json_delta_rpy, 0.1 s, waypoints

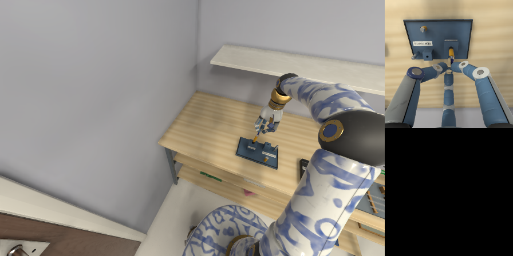R 571 56 173, 0 0 -100, 50 87 0, 10, tips 0 -12 146, 11 7 146, -12 7 147. Base. Camera 12 183 694, 61 28 -74, 41 -91 0

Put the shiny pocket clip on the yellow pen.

{"arm": {"position": {"x": -2.9, "y": 4.2, "z": -3.3}, "rotation": {"roll": 0.1, "pitch": -0.4, "yaw": 0.1}, "grip": 0.00, "thumb": {"thumb_x": 0.0, "thumb_y": 3.7, "thumb_z": -1.6}, "index": {"index_x": -6.4, "index_y": -4.0, "index_z": -3.3}, "middle": {"middle_x": 6.0, "middle_y": -3.4, "middle_z": -2.9}}, "base": {"forward": -0.2, "left": 0.9, "turn_left": -0.1}}
